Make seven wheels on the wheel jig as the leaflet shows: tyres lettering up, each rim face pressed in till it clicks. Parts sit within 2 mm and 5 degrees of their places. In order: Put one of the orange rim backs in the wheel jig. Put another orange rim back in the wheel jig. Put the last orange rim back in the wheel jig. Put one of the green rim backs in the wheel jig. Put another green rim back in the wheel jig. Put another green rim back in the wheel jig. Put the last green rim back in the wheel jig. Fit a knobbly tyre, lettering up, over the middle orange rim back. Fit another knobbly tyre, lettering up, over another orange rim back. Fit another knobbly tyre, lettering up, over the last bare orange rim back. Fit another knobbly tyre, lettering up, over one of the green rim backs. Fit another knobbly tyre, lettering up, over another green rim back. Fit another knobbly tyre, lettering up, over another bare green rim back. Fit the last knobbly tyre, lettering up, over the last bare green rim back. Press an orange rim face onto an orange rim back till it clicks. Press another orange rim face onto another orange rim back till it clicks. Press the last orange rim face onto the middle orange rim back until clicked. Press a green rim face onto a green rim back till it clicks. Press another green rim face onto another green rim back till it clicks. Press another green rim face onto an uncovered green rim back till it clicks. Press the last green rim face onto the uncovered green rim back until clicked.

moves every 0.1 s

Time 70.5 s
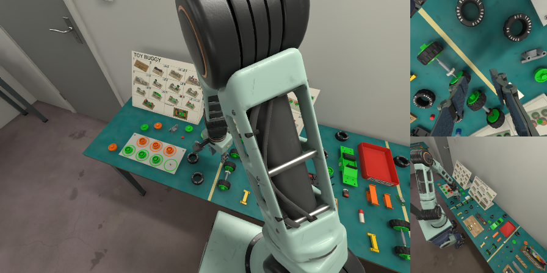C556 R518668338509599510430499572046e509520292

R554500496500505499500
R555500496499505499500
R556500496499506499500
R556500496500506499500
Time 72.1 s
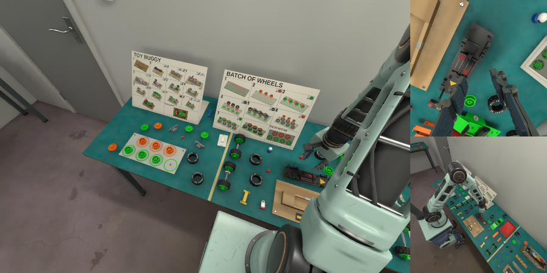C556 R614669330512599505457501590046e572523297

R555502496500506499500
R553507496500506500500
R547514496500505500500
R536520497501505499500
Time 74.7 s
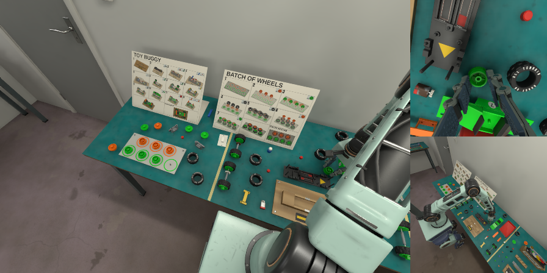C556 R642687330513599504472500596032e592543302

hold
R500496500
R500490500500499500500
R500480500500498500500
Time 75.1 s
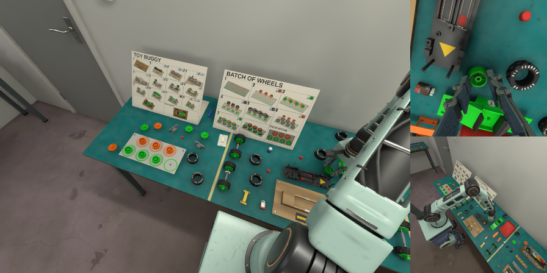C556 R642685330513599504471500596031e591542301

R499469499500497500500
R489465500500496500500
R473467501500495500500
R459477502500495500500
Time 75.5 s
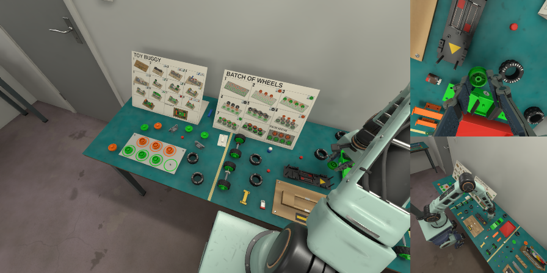C556 R636671330514599506466499594031e584530297

R449490502499495500500
R446499502499495501500
R445501503499495501500
R445500502500495501500
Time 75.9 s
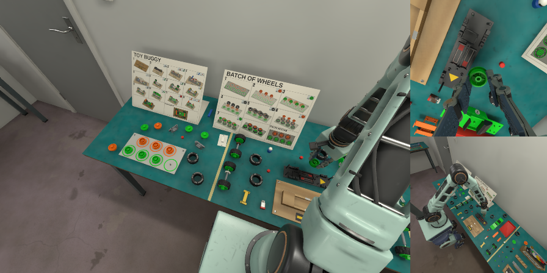C556 R614668331513599506459500591031e571523297

R444500502500495500500
R445500502500496500500
R445501502499496501500
R445501502499495501500
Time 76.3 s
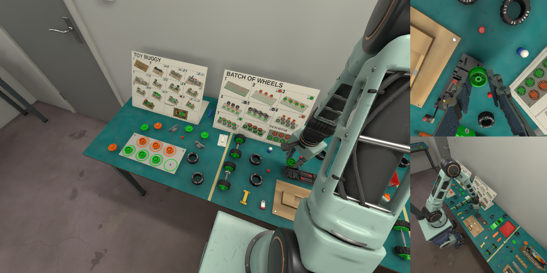C556 R590668332513599507453500588031e556519299

R444500503500495501500
R445500502500495501500
R445500502500495501500
R445500502500495500500
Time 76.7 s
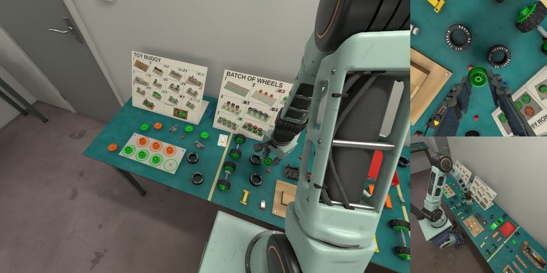C556 R565668333512599508446500584031e540517298

R444500502500495500500
R445500502500495501500
R444501502499495501500
R445500502499495501500
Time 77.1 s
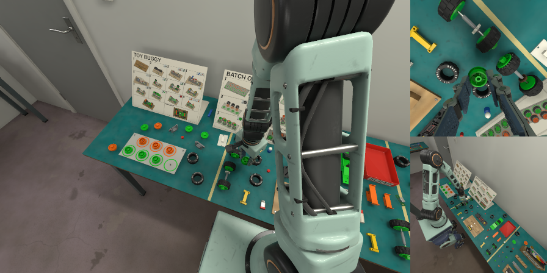C556 R541668334512599508440500580031e522518296

R445500502500495500500
R445500502500495500500
R445500501500496501500
R445500502500495501500
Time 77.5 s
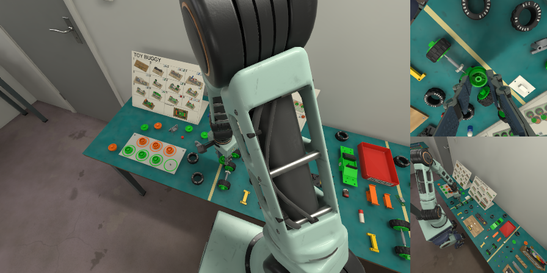C556 R517668335511599509434501576031e506520290

R445500502500495501500
R445500502500495501500
R445500502500495500500
R445500502500495500500
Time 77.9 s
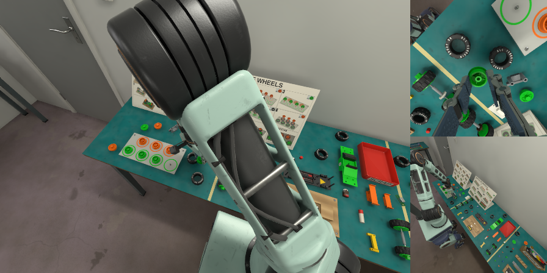C556 R493668336510599510429501570031e493524284

R445500501500495501500
R445501502501495501500
R446503502501495501500e475517489
R455511502500495501500
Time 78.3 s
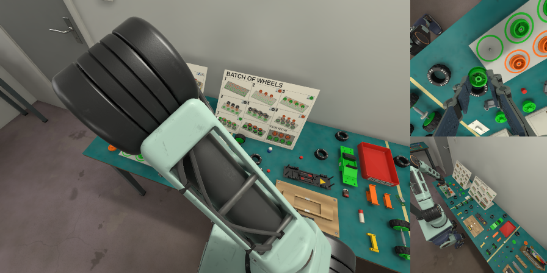C556 R469669337510599511424500565031e482530279

R469522501500495501500
R484525501500496501500
R494519501500496501500
R499511500
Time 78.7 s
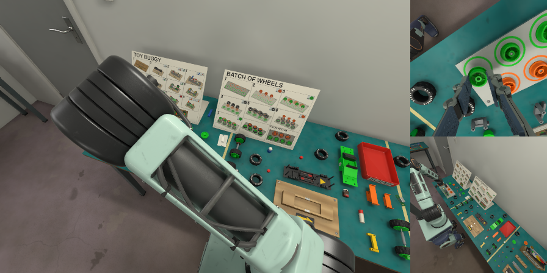C556 R460678337509599511420500560031e477538281

R501505500
hold
hold
hold
R500502500
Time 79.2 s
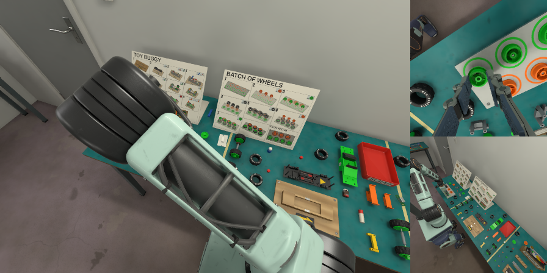C556 R460679337508599511419500559031e476539282

R500505501
R500508501
R500508501
R500508500
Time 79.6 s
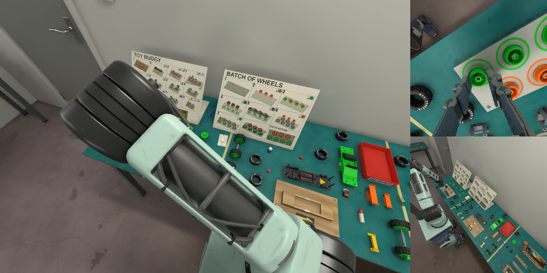C556 R460682337508599511419500559031e476541283

R500508500
R500505500
hold
hold
R500501500500500500531
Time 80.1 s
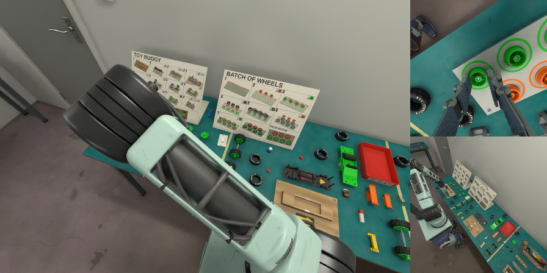C556 R460684337508599511419500559031e475542284

hold
hold
hold
hold
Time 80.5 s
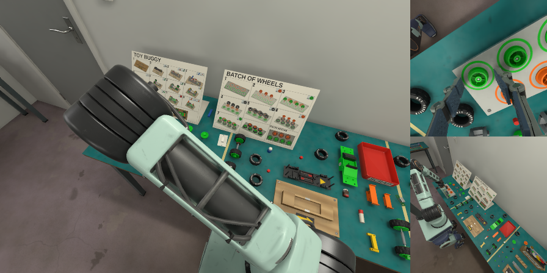C556 R460685337508599511419500559063e475543284

hold
R500498500
R500493500
R500487500
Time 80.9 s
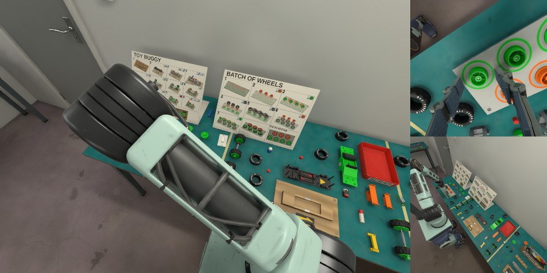C556 R460683337508599511419500559063e475542283

R502477500500498500500
R506470500499497500500
R520471501499497501500
R535477503499497501500
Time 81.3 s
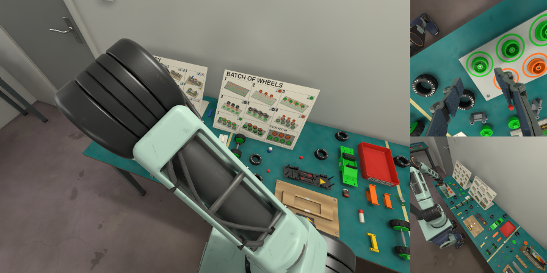C556 R464672337507599511417500556062e482533281

R545487503498497500500
R548496503498497500500
R550501503498497500500
R550500503498497501500
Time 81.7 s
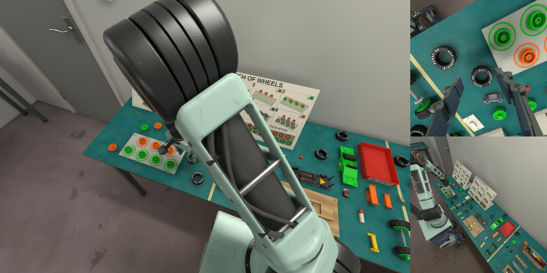C556 R485669339506599509415500552062e495525287

R550500503
R551500504499497500500
R550500503498497500500
R550500503498497500500
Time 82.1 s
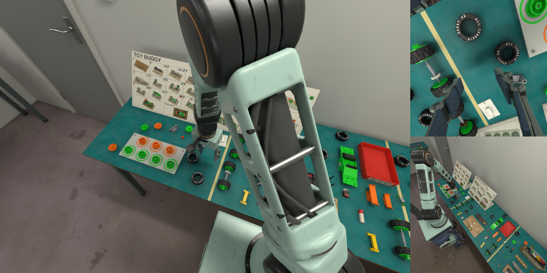C556 R506669340504600507413500549062e509521294

R551500504499497501500
R550500503499497501500
R550500503499497500500
R550500503498497500500
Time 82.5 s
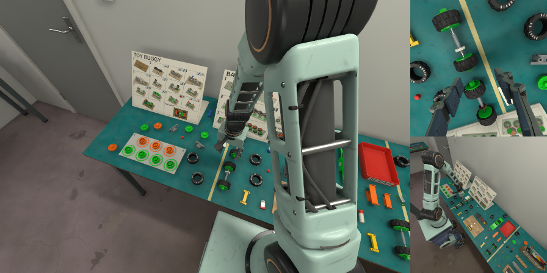C556 R528669341502600505410500544062e525519299

R550500503498497500500
R551501503499497500500
R550504503499497500500
R547509502499497501500
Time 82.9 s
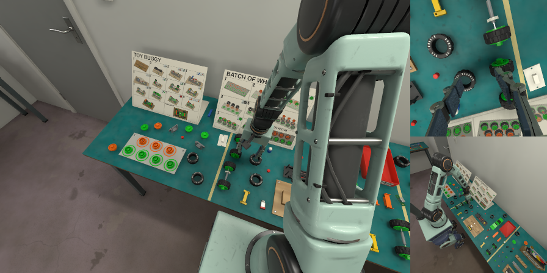C556 R550669342501600503408500540062e541520302

R533517502498497501500
R520524501499498500500
R508522501499498500500
R502515500499498500500
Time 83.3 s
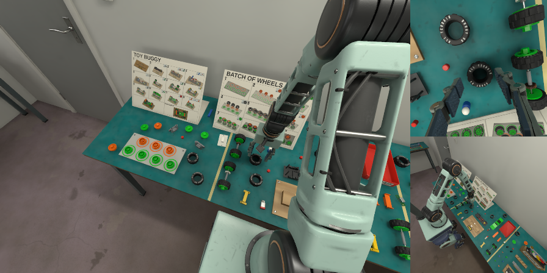C556 R560678343500600500407500536062e551527308

hold
R500502500
hold
hold
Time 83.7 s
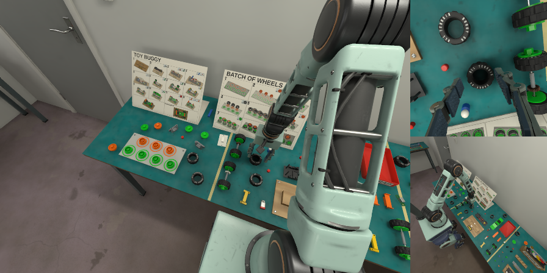C556 R560680343500600500406500535062e551529310

R499505501500500500503
R498511503
R499515503
R499516501
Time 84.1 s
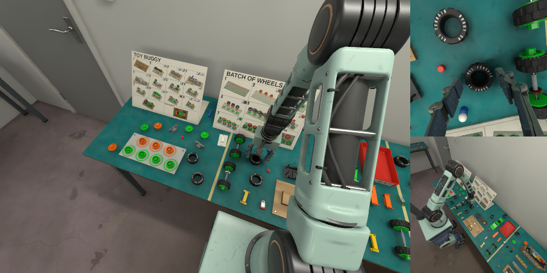C556 R560684343500600500406500535065e552532312

R500510500
hold
hold
hold
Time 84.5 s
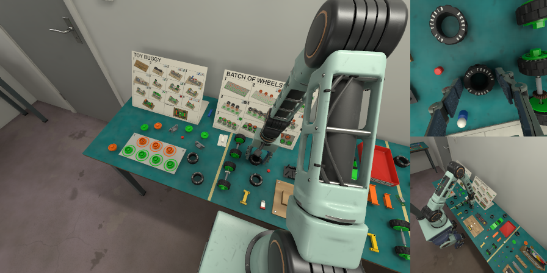C556 R560686344500600500406500535065e552534314

R500500500500500500480
hold
hold
hold
